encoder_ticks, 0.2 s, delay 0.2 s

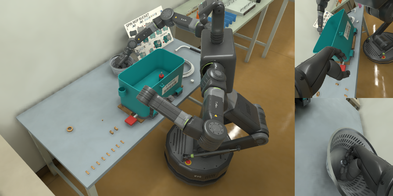R joints 98 36 -125 68 -53 23 146, 631 -211 701, 0 0 -100, 73 69 0, 23, tips 16 20 107, 17 73 107, 6 43 74, -10 41 66, -22 39 60. L joints 114 91 -95 118 126 -80 -59, 330 327 925, 0 0 -100, -7 100 0, 40, tips 15 -19 125, 24 -74 125, 6 -74 125, -10 -40 66, -21 -39 59. Torso joints 195. Base. Camera 217 1160 1848, 12 -70 -71, -99 -16 0
3161,2454,631,2822,1451,2315,3712,23,16,20,107,17,73,107,6,43,74,-10,41,66,-22,39,60,3344,3087,971,3395,3484,1136,1380,40,15,-19,125,24,-74,125,6,-74,125,-10,-40,66,-21,-39,59,195,0,0,2048

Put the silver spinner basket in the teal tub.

3161,2455,630,2823,1450,2315,3712,18,17,25,107,18,68,107,6,43,74,-10,41,66,-21,39,60,3343,3087,971,3395,3484,1136,1380,40,15,-19,125,24,-74,125,6,-74,125,-10,-40,66,-21,-39,59,195,0,0,2048
